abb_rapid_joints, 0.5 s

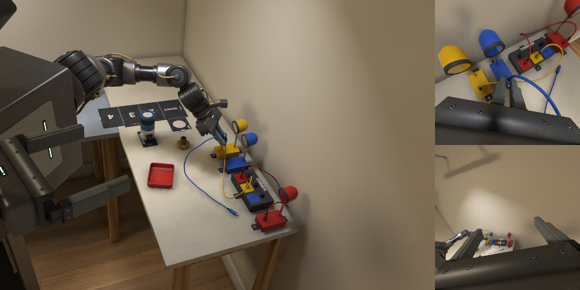R joints 150 59 -111 144 -11 -11 -47, 386 -93 679, 47 88 -7, 88 -47 1, 110. L joints -42 52 49 103 -54 -19 61, 340 677 139, 61 12 -78, 5 -99 -11, 11. Torso joints 834. Base. Camera 629 -394 1022, -21 74 -63, 92 37 12
T_ROB_R: MoveAbsJ [149.8,59.2,-111.5,143.9,-11.1,-10.9,-46.5], vmax, fine, tool0;
T_ROB_R: g_MoveTo 110.0;
T_ROB_L: MoveAbsJ [-42.3,52.2,48.5,102.5,-54.5,-19.0,60.6], vmax, fine, tool0;
T_ROB_L: g_MoveTo 10.6;
Set_torso [833.5];
Set_base [0.0,0.0,0.0];

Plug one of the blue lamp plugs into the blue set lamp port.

T_ROB_R: MoveAbsJ [149.8,59.1,-111.5,143.8,-11.1,-10.9,-46.6], vmax, fine, tool0;
T_ROB_L: MoveAbsJ [-36.7,53.6,43.5,94.2,-53.3,-12.8,61.0], vmax, fine, tool0;
T_ROB_L: g_MoveTo 0.0;
